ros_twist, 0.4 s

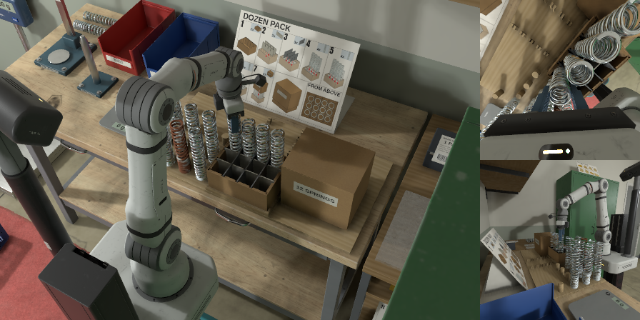R 488 3 201, 0 0 -100, -70 -71 0, 39. Base. Camera -397 -576 1300, 54 34 -77, 49 -87 -5

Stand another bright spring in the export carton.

twist: {linear: {x: -0.001, y: 0.000, z: 0.000}, angular: {x: 0.00, y: 0.00, z: 0.00}}
gripper: {position: 0.054}
cmd_vel: {linear: {x: 0.000, y: 0.000}, angular: {z: 0.000}}
